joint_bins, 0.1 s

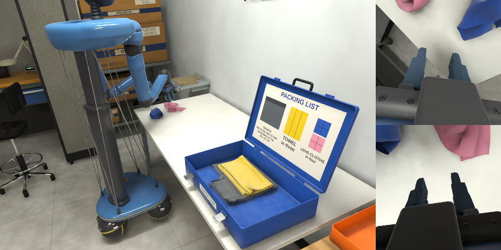R joints -10 1 115 -2 -106 -82, 461 -158 139, 19 0 -98, 98 1 19, 40. L joints -27 -1 115 -9 -93 -68, 466 60 140, 38 -2 -92, -92 4 -38, 39. Torso joints 748. Base. Camera -1091 -1414 850, 73 52 -43, 55 -83 -7

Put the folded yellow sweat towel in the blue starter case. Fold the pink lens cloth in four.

131 132 122 130 129 115 100 124 132 123 126 125 137 105 128 128 128 128
